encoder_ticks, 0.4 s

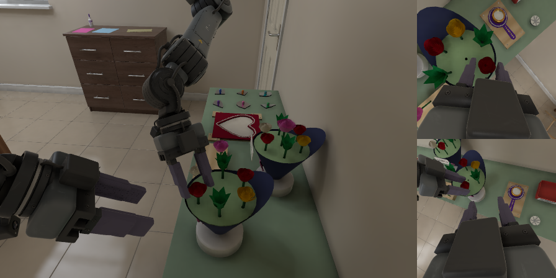R joints 67 71 -116 117 0 -8 62, 428 -209 280, 49 58 -65, 77 -64 0, 50. L joints 44 20 -89 95 -23 -58 88, 438 -62 196, 51 -27 -82, -48 -88 -1, 47. Torso joints 645. Base. Camera 620 -358 559, -38 72 -58, 88 47 0
2815,2859,729,3384,2051,1952,2753,50,2546,2270,1036,3130,1783,1393,3050,47,645,0,0,2048

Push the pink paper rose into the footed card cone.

2813,2857,728,3382,2053,1952,2753,50,2539,2291,1068,3185,1728,1364,3080,47,646,0,0,2048
